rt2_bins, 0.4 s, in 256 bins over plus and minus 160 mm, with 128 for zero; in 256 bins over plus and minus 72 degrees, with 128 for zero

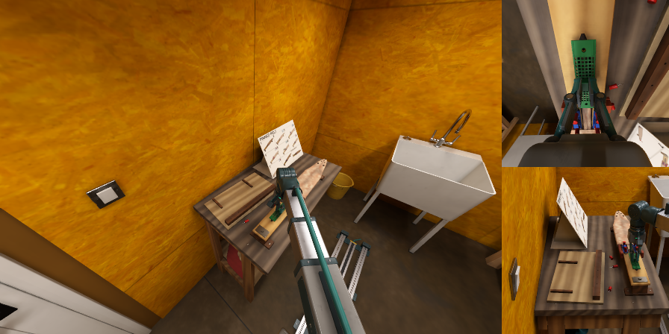R 526 466 90, 0 0 -100, 0 100 0, 11. Base. Camera 20 226 788, 60 51 -62, 65 -76 0

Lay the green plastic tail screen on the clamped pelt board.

0 128 128 128 128 128 128 199 128 128 128
